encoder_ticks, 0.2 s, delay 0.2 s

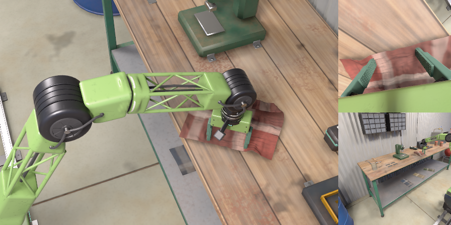R joints 3 26 81 0 73 122, 851 -46 898, 0 0 -100, -81 58 0, 103. Torso joints 248. Base. Camera 388 -776 2168, 21 56 -80, 94 -35 0
2085,2339,2975,2047,2880,3439,103,248,0,0,2048

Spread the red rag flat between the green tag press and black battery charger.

2081,2338,2979,2049,2877,3240,104,248,0,0,2048
